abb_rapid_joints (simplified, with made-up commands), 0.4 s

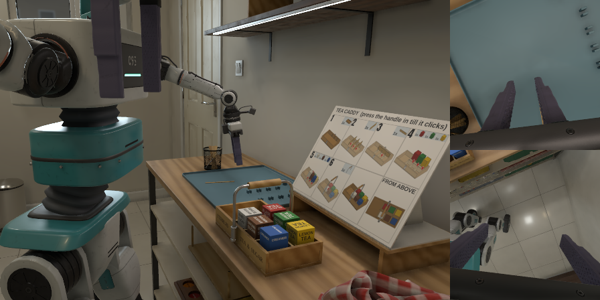R joints 164 74 -124 117 124 -115 45, 288 -359 417, 0 0 -100, 0 -100 0, 128. L joints 66 97 -88 95 88 -60 15, 351 592 85, 15 5 -99, 26 -97 -1, 36. Torso joints 400. Base. Camera 454 -798 432, -11 97 -21, 99 11 1
T_ROB_R: MoveAbsJ [164.0,74.4,-123.9,117.1,124.4,-115.4,44.9], v10, fine, tool0;
T_ROB_R: g_MoveTo 128.0;
T_ROB_L: MoveAbsJ [65.8,96.7,-87.7,95.1,88.0,-59.8,14.7], v10, fine, tool0;
T_ROB_L: g_MoveTo 35.8;
Set_torso [399.7];
Set_base [0.0,0.0,0.0];

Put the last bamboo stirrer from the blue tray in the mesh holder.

T_ROB_R: MoveAbsJ [164.0,74.5,-123.9,117.2,124.4,-115.4,44.9], v10, fine, tool0;
T_ROB_L: MoveAbsJ [63.4,91.6,-88.6,93.3,89.4,-64.6,18.3], v150, fine, tool0;
